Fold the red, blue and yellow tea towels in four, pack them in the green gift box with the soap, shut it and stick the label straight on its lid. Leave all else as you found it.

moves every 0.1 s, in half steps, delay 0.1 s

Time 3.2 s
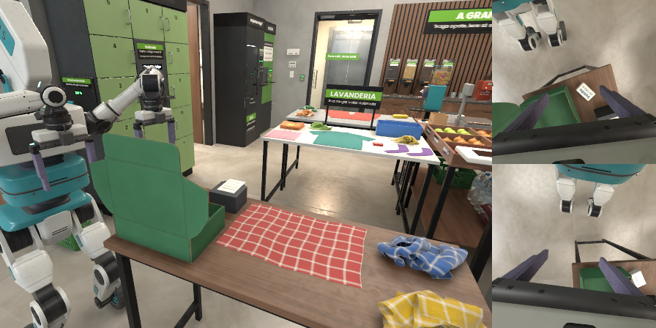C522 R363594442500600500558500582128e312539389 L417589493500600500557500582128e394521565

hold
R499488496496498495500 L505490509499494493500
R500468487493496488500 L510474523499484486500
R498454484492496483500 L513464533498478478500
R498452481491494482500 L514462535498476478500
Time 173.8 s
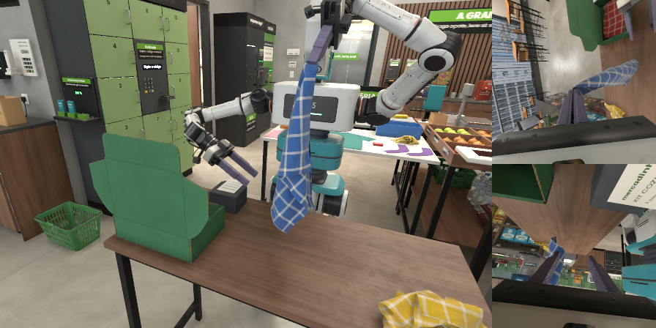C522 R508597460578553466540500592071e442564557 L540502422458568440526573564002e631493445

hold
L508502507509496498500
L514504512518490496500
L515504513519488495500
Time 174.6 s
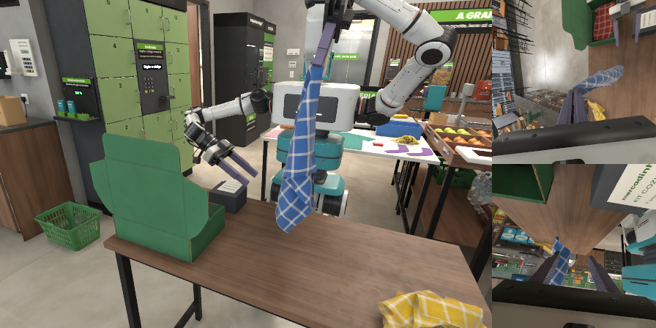C522 R508597460578553466540500592071e442564557 L545504426467580450520557579002e630489448

L515504513520488497500e500480520
L517504515519488495500e499480521
L517504515519488495500e499482521
L515504516520488497500e499484518
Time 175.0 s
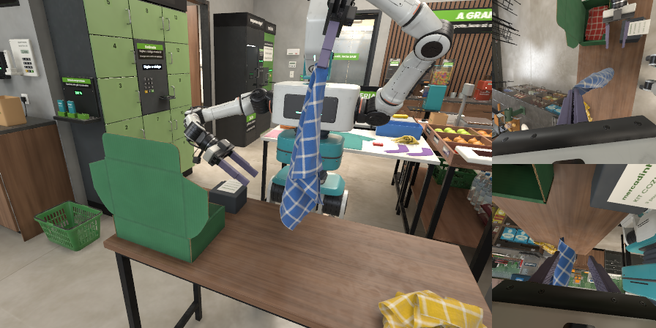C522 R508597460578553466540500592071e442564557 L548505429474588460514544589002e630485453

L514504515520488497500e498484517
L517502515519488495500e498486517
L517502515519488495500e496488518
L515502516519488498500e498488517
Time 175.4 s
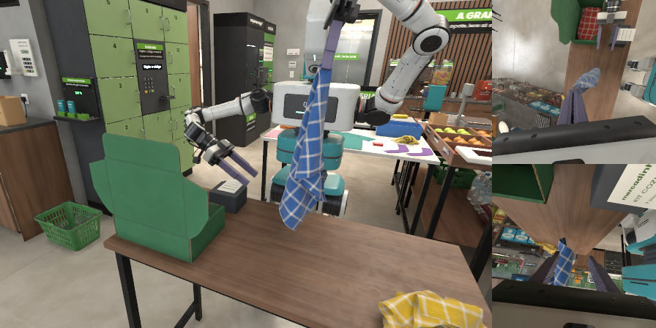C522 R508597460578553466540500592071e442564557 L552505432480594472507530595002e629481457

L514502515519488498500e498490514
L509502508e497494510
hold
R500500500 L500500500500500500500
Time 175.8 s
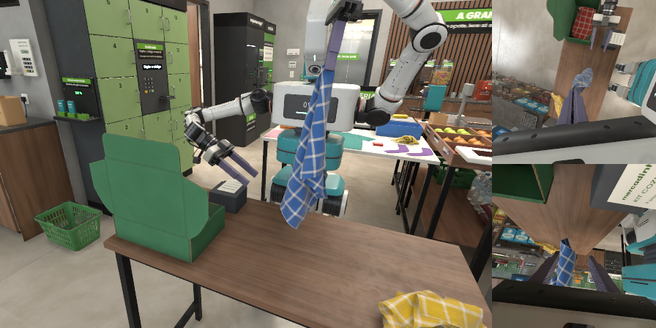C522 R508597460578553466540500592071e442564557 L554506435483597481501520598002e629479460

hold
hold
hold
hold
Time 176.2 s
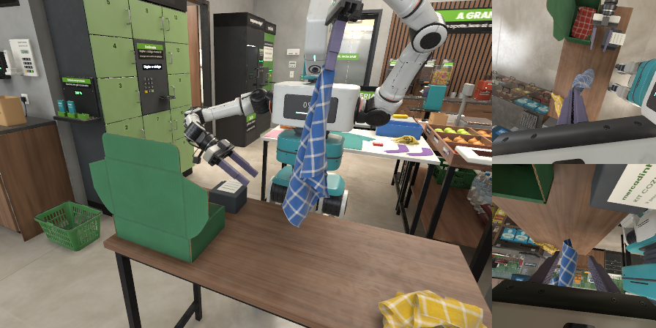C522 R508597460578553466540500592071e442564557 L554506435483597481501519598002e629479460

hold
hold
hold
hold
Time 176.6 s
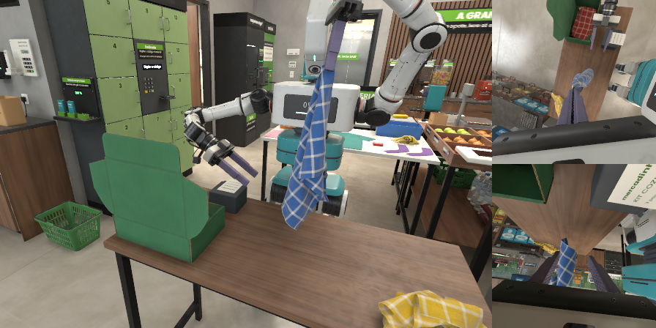C522 R508597460578553466540500592071e442564557 L554506435483597481501520598002e629479460

hold
hold
hold
hold
